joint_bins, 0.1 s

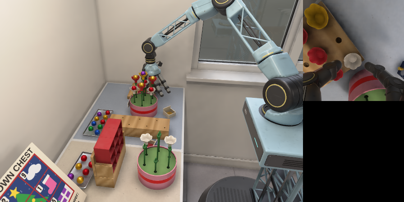R joints 58 53 38 90 -37 53 -150, 667 -404 79, -3 3 -100, -79 61 4, 52, tips 0 -39 176, 30 124 157, 0 36 178, -30 124 157. Torso joints 485. Base. Camera 473 820 786, 13 -83 -54, -99 -16 0

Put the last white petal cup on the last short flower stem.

127 130 127 127 127 126 129 87 128 128 128 128 128 128 128 128 128 128 128 128 128 128 128 128
